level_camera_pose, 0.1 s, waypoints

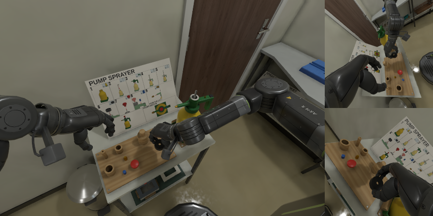R 10 607 312, 0 100 1, -79 0 62, 38, tips 15 20 124, 24 73 126, 6 73 125, -10 40 59, -21 40 53. L -166 401 219, 1 100 0, -65 0 -76, 49, tips 15 -15 124, 24 -79 125, 6 -79 126, -10 -40 66, -22 -39 60. Base. Camera 703, 3 76 64, 100 -3 0
R502652328500600501421500562038t500500500i500500500m500500500r500500500l500500500 L458600305501600500435500424049t500500500i500500500m500500500r500500500l500500500 B500500500

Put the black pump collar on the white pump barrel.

R504627332500600500409500542024t501517496i499492498m500493498r500501498l500501498 L458600305501600500436501423049m500500499r500500499l500499499
